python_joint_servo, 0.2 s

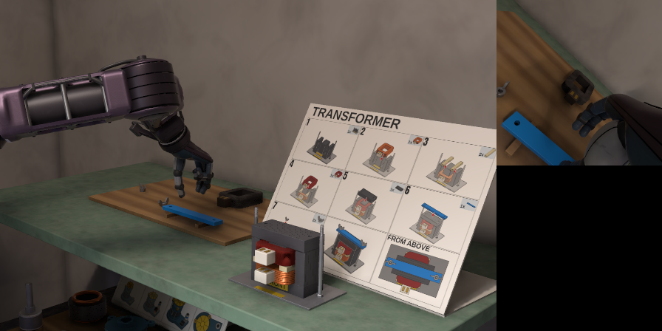R joints 102 23 -111 97 63 -56 72, 562 6 75, 0 0 -100, 97 26 0, 38, tips 13 14 104, 20 64 105, 5 65 105, -8 34 56, -18 33 50. Torso joints 581. Base. Camera -73 -1319 454, 49 84 -22, 87 -50 1
arm.servo_j([1.782, 0.402, -1.933, 1.694, 1.096, -0.977, 1.258])
arm.gripper.move(0.038)
arm.move_thumb(0.013, 0.014, 0.104)
arm.move_index(0.020, 0.064, 0.105)
arm.move_middle(0.005, 0.065, 0.105)
arm.move_ring(-0.008, 0.034, 0.056)
arm.move_little(-0.018, 0.033, 0.050)
torso.move(0.581)
base.move(0.000, 0.000, 0.000)

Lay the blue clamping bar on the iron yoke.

arm.servo_j([1.735, 0.398, -1.948, 1.691, 1.026, -0.963, 1.293])
arm.move_ring(-0.008, 0.034, 0.055)
arm.move_little(-0.017, 0.033, 0.050)
